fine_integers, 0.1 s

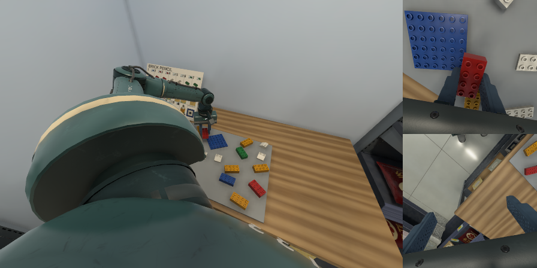R 346 -102 387, 0 0 -100, 0 100 0, 110. L 365 547 62, 1 0 -100, -91 42 -1, 30. Base. Head 60 43. Camera 70 72 575, 36 63 -69, 87 -50 0
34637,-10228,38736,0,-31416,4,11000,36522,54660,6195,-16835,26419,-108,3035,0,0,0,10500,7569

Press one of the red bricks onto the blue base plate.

34636,-10229,38733,0,-31415,-4,11000,38550,50959,5895,-18414,25339,-99,0,-9,1,3,10478,7568
